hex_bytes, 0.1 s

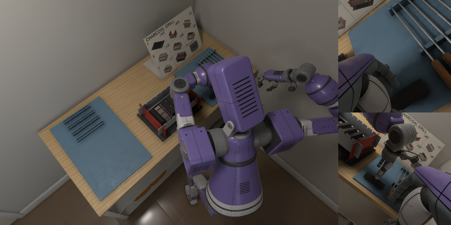R 518 969 654, 0 100 0, -75 0 66, 28, tips 15 25 124, 23 69 125, 6 68 125, -10 40 66. L 316 1150 764, 30 91 -30, 65 -42 -63, 42, tips 15 -19 124, 24 -75 125, 7 -75 125, -10 -40 66. Base. Camera 1222, 1 89 46, 100 -1 0

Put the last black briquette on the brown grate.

800800800800800800B548008008008008008008008008008008008007FF7CE86D80080080091C800800800800800800800800800800800800800800800
